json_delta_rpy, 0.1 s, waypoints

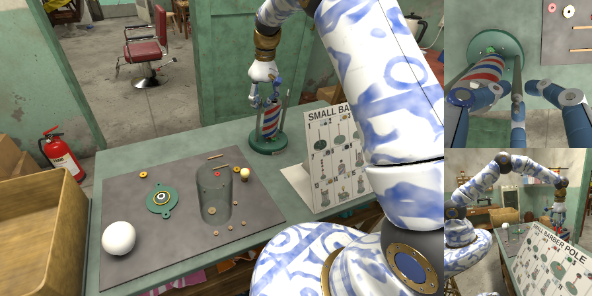R 575 -244 200, -1 0 -100, 75 66 0, 20, tips 0 -18 147, 16 9 147, -15 9 146. Base. Camera 113 249 589, 61 -44 -66, -59 -80 -1

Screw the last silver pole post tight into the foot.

{"arm": {"position": {"x": 0.1, "y": -0.1, "z": 0.0}, "rotation": {"roll": 0.2, "pitch": 0.1, "yaw": 41.0}, "grip": 0.13, "thumb": {"thumb_x": 0.0, "thumb_y": 1.4, "thumb_z": -0.9}, "index": {"index_x": -0.7, "index_y": 0.4, "index_z": -0.1}, "middle": {"middle_x": 0.1, "middle_y": 0.1, "middle_z": 0.0}}, "base": {"forward": 0.0, "left": -0.2, "turn_left": 0.0}}
